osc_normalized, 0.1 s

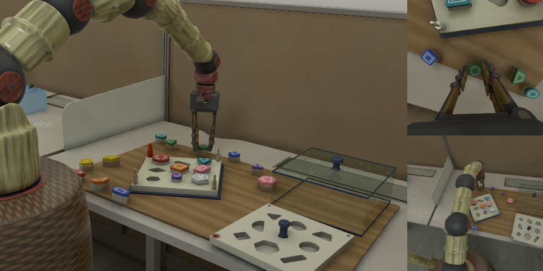R 748 314 47, 0 0 -100, -71 70 0, 34. Base. Camera -144 -891 564, 57 76 -31, 81 -58 4

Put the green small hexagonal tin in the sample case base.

[-0.047, -0.024, 0.066, -0.013, -0.004, 0.028, 0.57, 0.000, 0.000, 0.000]
